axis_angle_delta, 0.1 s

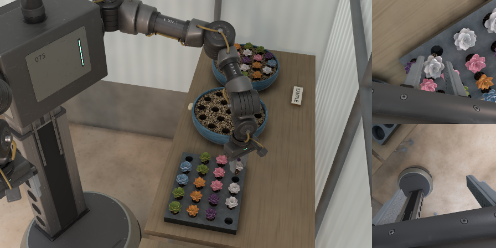R 482 -411 484, 0 0 -100, 0 -100 0, 110. L 607 307 92, 0 0 -100, -29 -96 0, 35. Base. Camera 1128 -640 1289, -45 57 -69, 77 64 2

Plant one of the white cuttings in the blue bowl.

right position: -0.1 0.0 0.0; rotation: -0.37 -0.93 -0.05 0.1
left position: -2.1 3.5 3.8; rotation: -0.45 0.89 -0.10 0.2; gripper: 3.4
base: 0.0 0.0 0.0
